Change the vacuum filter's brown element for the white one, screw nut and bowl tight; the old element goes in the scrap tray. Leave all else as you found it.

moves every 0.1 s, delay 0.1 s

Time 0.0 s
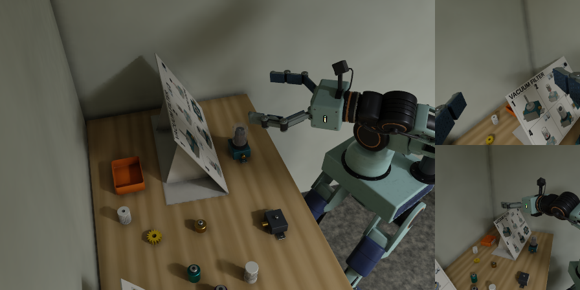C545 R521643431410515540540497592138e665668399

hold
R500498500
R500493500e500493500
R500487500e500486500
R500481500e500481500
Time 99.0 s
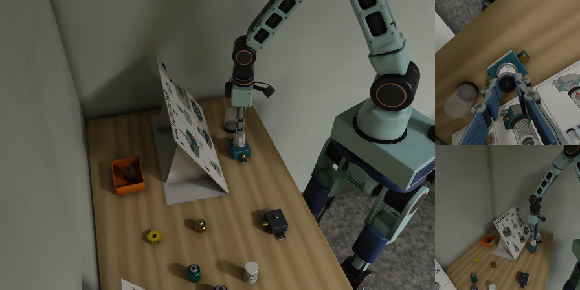C545 R518725496500600500478500402025e571585488

R502500500500552500500e497499488
R502500500500553499500
R502500500500552499500
R502500500500551499500
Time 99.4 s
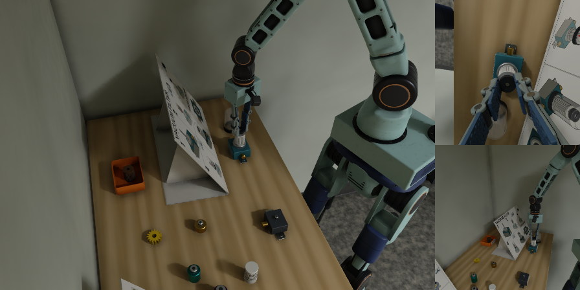C545 R518725497500600500416500446025e570585482

R502500500501552499500
R502500500501552499500
R502500500501552500500e496501488
R501500500501552499500
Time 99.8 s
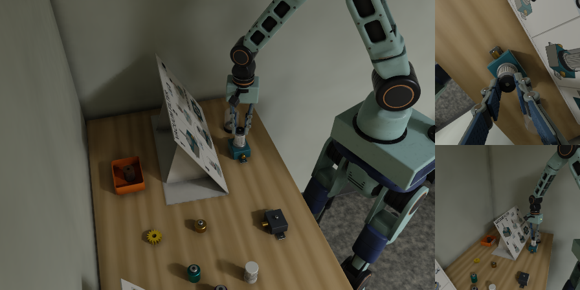C545 R518725496500600500402500521025e568585475

R501500500500552499500
R501500500500552500500
R501500500501553500500
R501500500501553500500
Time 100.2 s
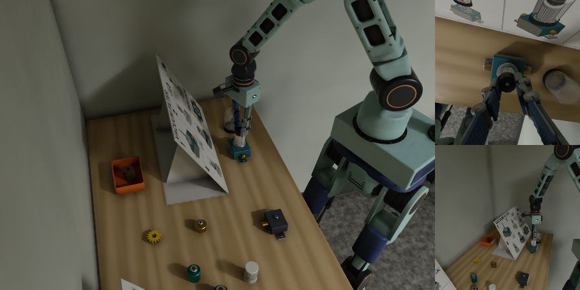C545 R518725496500600500445500584025e566586470

R501500500501552500500
R501500500500546500500
R500500500500535500500e497503492
R499500501500520500500
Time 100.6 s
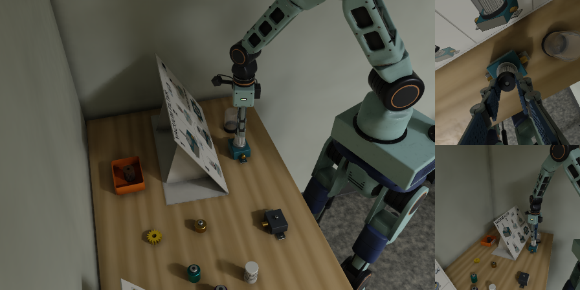C545 R518725496500600500511500599027e564587463

hold
R500500501501502500500
hold
hold
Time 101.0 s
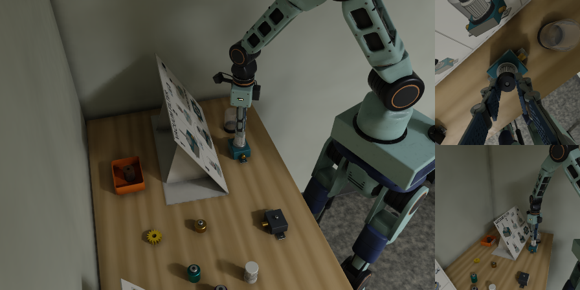C545 R518725496500600500522500597026e563587462

R500500501500500500540
R500500501500500500540
R500500501500500500540
R500500500500500500539
hold
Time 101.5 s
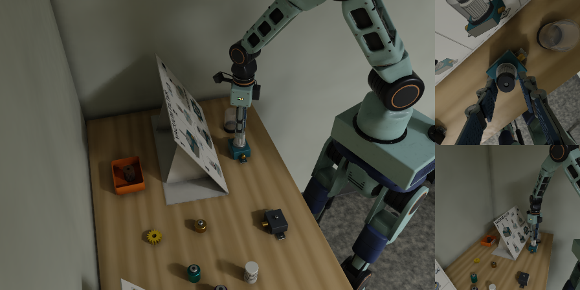C545 R518725497500600500522500597045e563587462

hold
hold
hold
R500499500500499500500
R500496500500493500500
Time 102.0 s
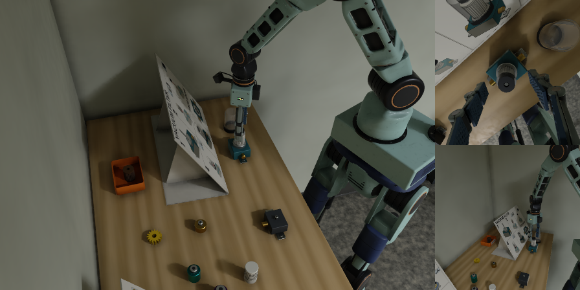C545 R518725497500600500522500597072e563587462

R500491500500484500500
R499485502500471500500
R499482505500458499500
R498487510500451499500
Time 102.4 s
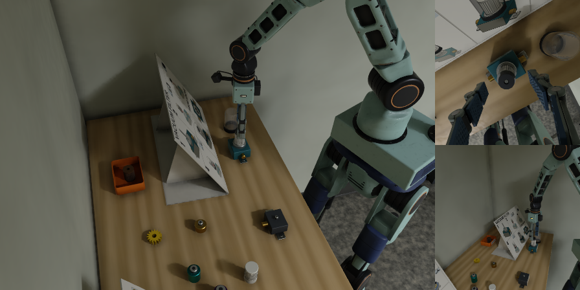C545 R518721497500600500498500600072e566585464

R497495515500449500500
R497499519499447500500
R497500520499447500500
R497501520500447500500
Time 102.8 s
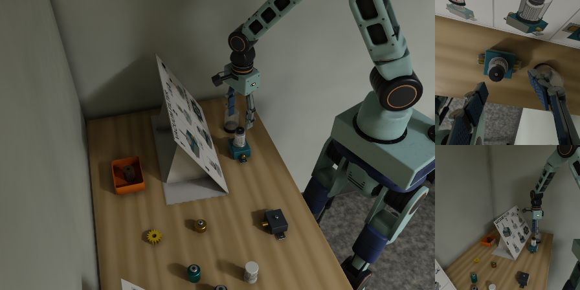C545 R517718503500600500429500571072e569584471

R496501519500448500500
R496501520500447500500e501503525
R497501521500447500500
R496501521500447500500
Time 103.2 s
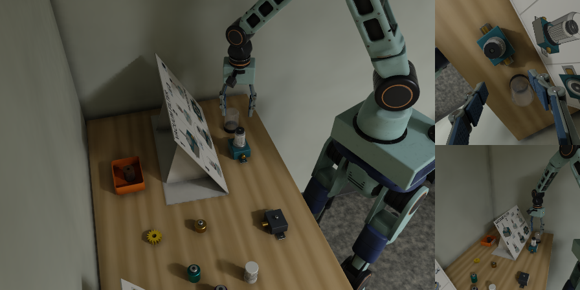C545 R516718511500600500400500499072e569585481

R496501520500447500500
R496501520500447500500
R497502519500448499500
R498504516500450499500
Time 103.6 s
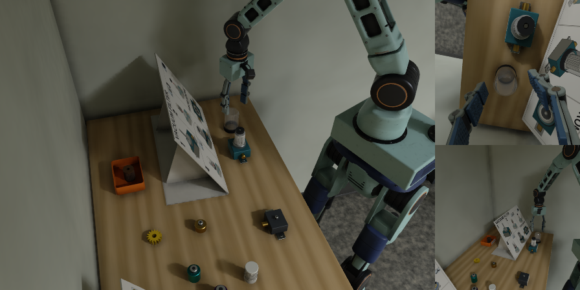C545 R515718521500600500431500428072e570587490

R498507512499454500500
R499508506499465500500
R499507502500478501500
R500505500501490501500
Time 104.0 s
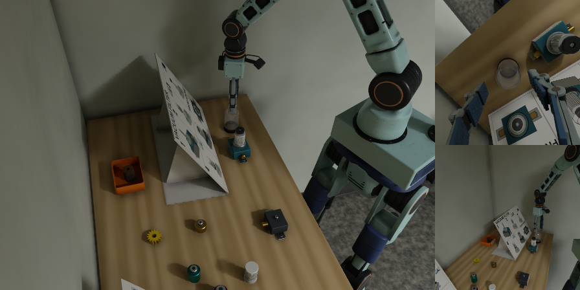C545 R514721526501600499491499400072e570590498

R500502500500497500500
hold
hold
R500506500
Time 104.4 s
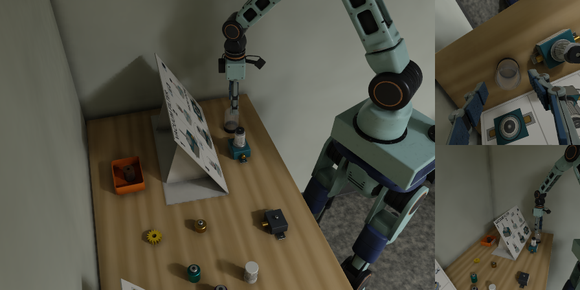C545 R514722526500600499500499400072e570590500

R500513500
R499525499
R498533499e485517511
R499534500
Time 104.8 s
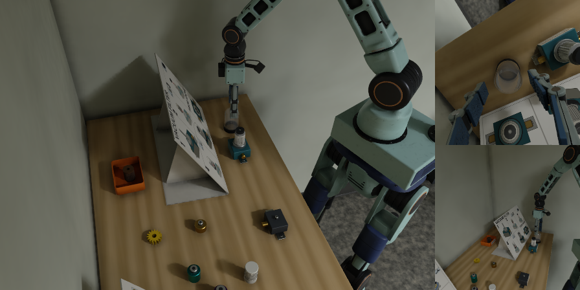C545 R514728526500600499500499400072e567593501

R500529500
R500522499
R500515500
R500507501
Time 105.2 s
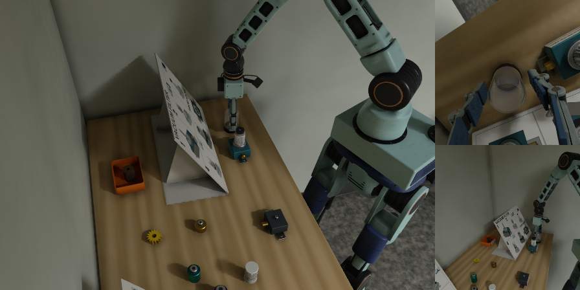C545 R514741526501600499500499400072e561600505

R501502500
hold
hold
R500500500500500500460
